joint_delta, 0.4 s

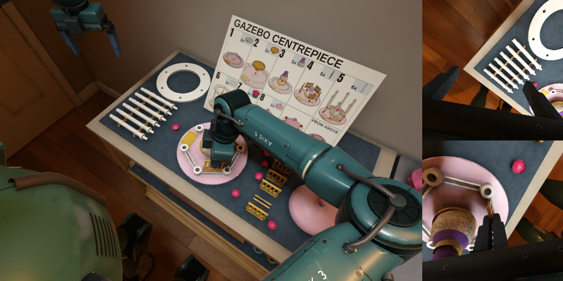R joints 93 25 -106 98 -77 75 125, 407 -58 77, -18 7 -98, -81 -57 11, 4. L joints 102 68 -89 100 -83 101 -117, 439 364 229, 0 -1 -100, 50 -86 1, 110. Torso joints 372. Base. Camera 168 -213 647, 43 30 -85, 57 -82 0

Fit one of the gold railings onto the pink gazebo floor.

R510497482532452484544496 L500499500499500500500500 B500500500
